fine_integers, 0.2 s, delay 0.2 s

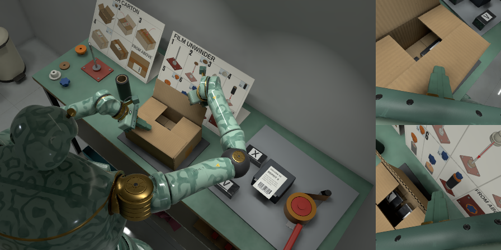R 583 -308 179, 38 27 -88, 58 -82 0, 0. L 441 -137 128, 11 -69 -72, -99 -16 0, 0. Base. Camera -283 -457 1312, 54 12 -83, 22 -97 1
58251,-30773,17856,-27785,-8826,-6910,0,44051,-13746,12837,19257,-16391,7844,0,0,0,0

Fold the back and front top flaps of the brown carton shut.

51859,-27921,18355,-27392,-9258,-6968,0,44026,-13711,12576,19289,-16420,7766,44,-3,-5,-4
